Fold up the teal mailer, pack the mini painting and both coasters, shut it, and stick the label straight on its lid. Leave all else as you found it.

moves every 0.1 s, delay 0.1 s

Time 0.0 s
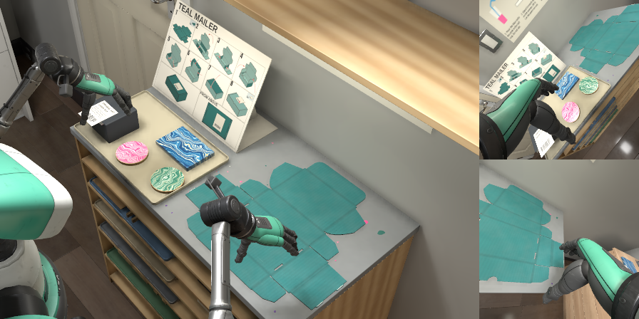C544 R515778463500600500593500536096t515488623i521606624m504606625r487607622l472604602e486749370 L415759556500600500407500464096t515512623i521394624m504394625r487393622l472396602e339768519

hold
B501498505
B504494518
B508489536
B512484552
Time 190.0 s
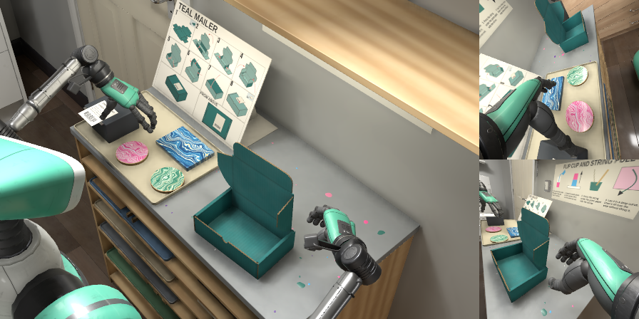C544 R541771470458582539522467592044t515517624i521576625m504576625r488576621l472578609e503762370 L424782575500600501405500531096t514531613i521377616m504378615r487381615l472389597e360747516

Li500497495m500495496r500493494l499494493
Ll499496496
L500502500t500496505i500509507m500505505r500506505l502505506
L500508500t500489509i500512510m500511509r500512510l502511511
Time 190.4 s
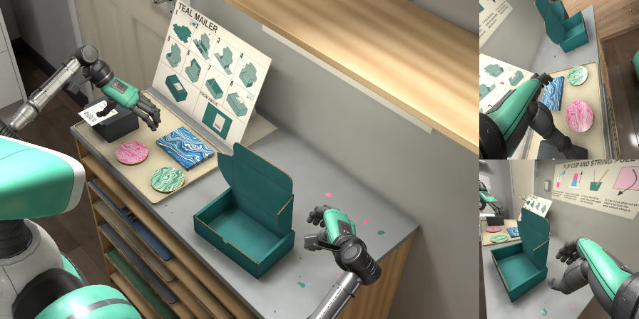C544 R541771470458582539522467592044t515517624i521576625m504576625r488576621l472578609e503762370 L424782575500600501405500531096t515536606i521370607m504370608r487370605l470377586e360747516

L500513500t500488509i500512509m500512509r500512510l502510510
L500515500t500489507i500512508m500512509r500512508
L500515499i500506504m500505504r500506504l500504503
L500516499t500496502i500504503m500505503r500504502
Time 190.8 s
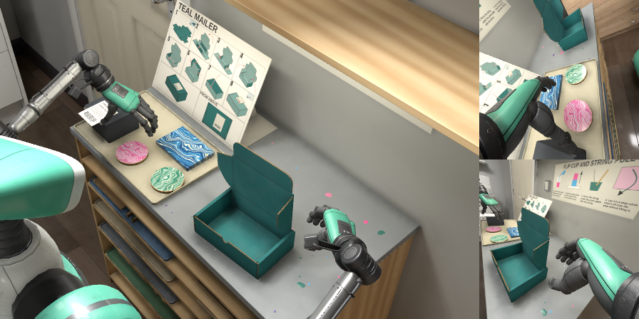C544 R541771470458582539522467592044t515517624i521576625m504576625r488576621l472578609e503762370 L424787575500600501405500531096t515525616i521384618m504382618r487383616l472388597e360748515

L499516499t500497502i500502501
L499516500t500499501i500502501
L499516500499500500500t500492502i500509503m500506502
L500519500t500504498i501500500m500500501
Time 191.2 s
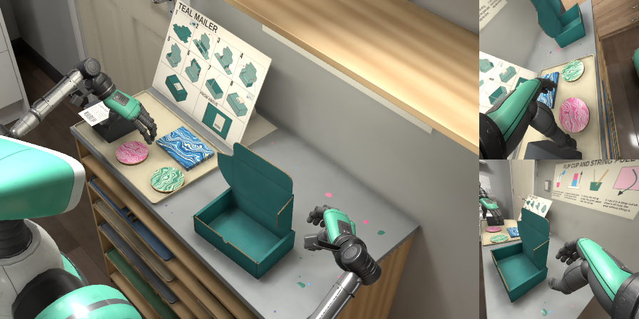C544 R541771470458582539522467592044t515517624i521576625m504576625r488576621l472578609e503762370 L424793575500600501405500531096t515520619i521388621m504387621r487387618l472392600e360750514

L500522500t501500500i500498499
L500524500t500502500
L500523500
L500518499
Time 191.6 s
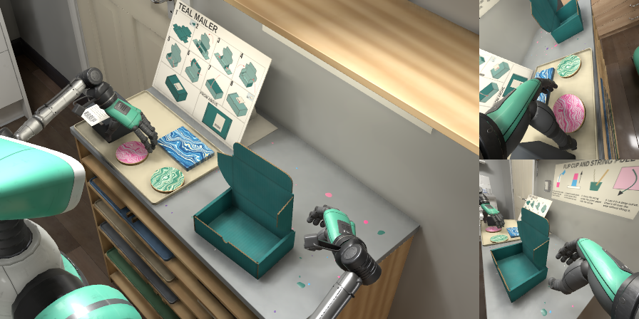C544 R541771470458582539522467592044t515517624i521576625m504576625r488576621l472578609e503762370 L424802575500600500405500531096t515519619i521388621m504387622r487387618l472392600e362753513

L500513499
L499510500
L500509500
hold
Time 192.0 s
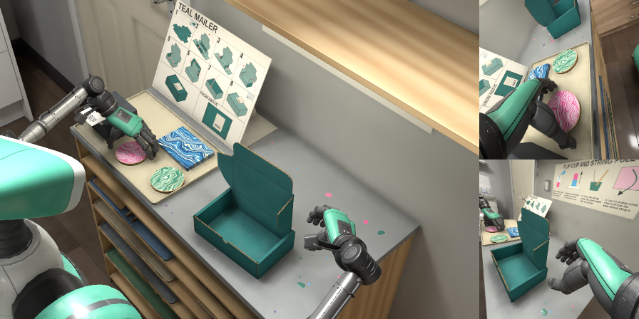C544 R541771470458582539522467592044t515517624i521576625m504576625r488576621l472578609e503762370 L424808575500600500405500532096t515518620i521388620m504387622r487387618l472392600e364754513

hold
hold
L500500500t500495502i500503502m500505502r500504502l500506504
L500498500t500490504i500509504m500511503r500510504l500510506
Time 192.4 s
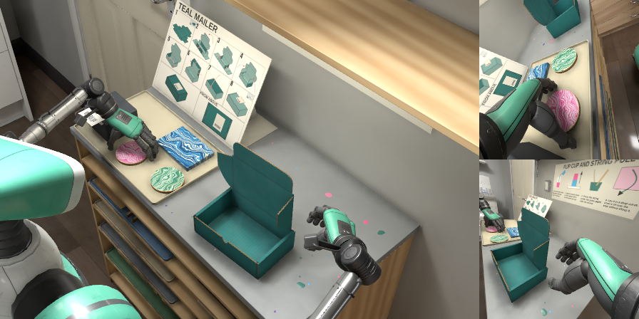C544 R541771470458582539522467592044t515517624i521576625m504576625r488576621l472578609e503762370 L424809575501600500405501531096t515518620i521388620m504387622r487387618l472392600e364754513

Lt500489504i500511505m500513503r500511503l500511506
Lt500492503i500511503m500512502r500510502l500509504
L499500500t500495501i500508501m500509501r500510501l500504502
Lt500497501i500506501r500506500
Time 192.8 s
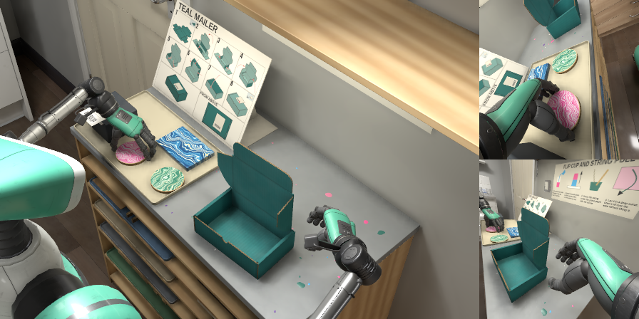C544 R541771470458582539522467592044t515517624i521576625m504576625r488576621l472578609e503762370 L424808575501600500405500532093t515507624i521400625m504398625r488399621l473405607e364754513

Lt500505498i501500500m500506500r500505500l500501500
Lt500508498m500506500r500504500
L500499500m500506501
L500493500t500492502i499502500m500501501
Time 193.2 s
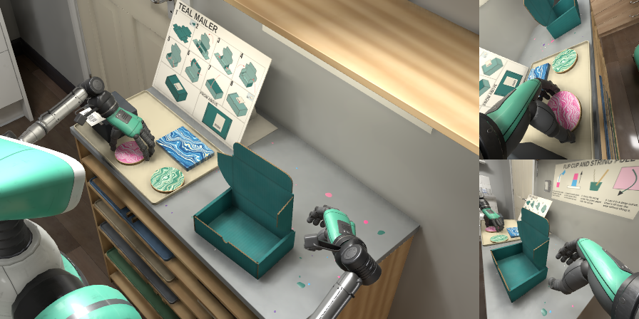C544 R541771470458582539522467592044t515517624i521576625m504576625r488576621l472578609e503762370 L424808575500600500405500532095t515512623i522402625m504403624r488406622l473407607e364754513

L500484500t500482504i499506501m500502501
L500470500t500476503i499509501m500503500
R500499499 L500459500t500480502i500508502
L500452500t500503499i500501500e490485506
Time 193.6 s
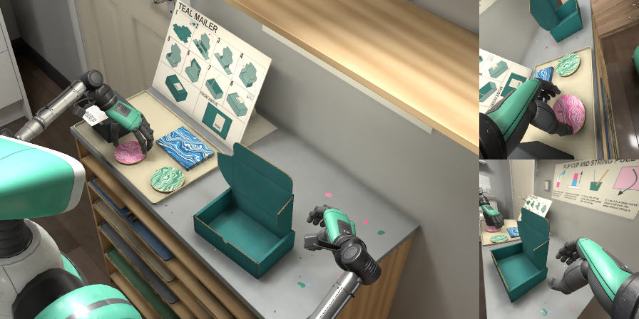C544 R541771470458582539522467592044t515517624i521576625m504576625r488576621l472578609e503762370 L424800575500600500405500531071t515494626i521409626m504407625r488407622l473407607e362753513

L500453499i500497499
L500468500t500503499i500500499m500502500
Lt500504499i500497499m499500500
L500499500t500501500i500499500
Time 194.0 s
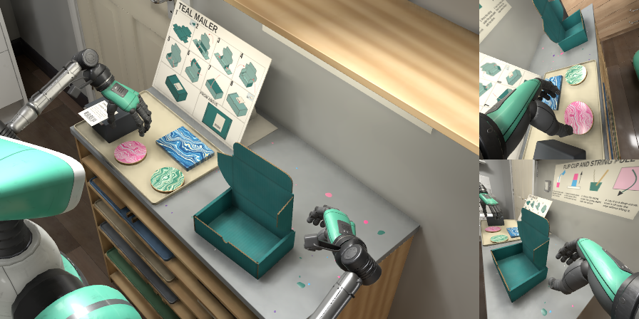C544 R541771469458582539522467592044t515517624i521576625m504576625r488576621l472578609e503762370 L424785575500600500405500531073t515497625i521409626m504409625r488407622l473407607e359748515

Lt500495500i500504500m500502500
L500501500t500504500i500497500m500495500r500496500l500499500
L499506500t500510499i500490500m500490500r500491500l500494498
L499512499500498500500t500518497i500488499m500484499r500488500l500490495
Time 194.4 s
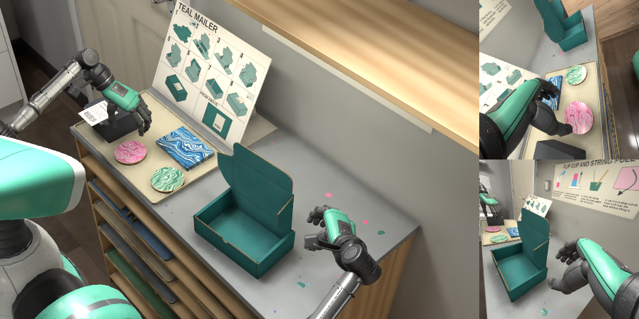C544 R541771470458582539522467592044t515517624i521576625m504576625r488576621l472578609e503762370 L424785575500600500405500531075t515498625i521407626m504407626r488405622l473406607e360748515

L499515499t500518494i500484494m500483496r500484496l499486492
L499515500501498500500i500490495r500488496
L498516500501497500500t500507497l499491494
L498516499500497500500l500496497
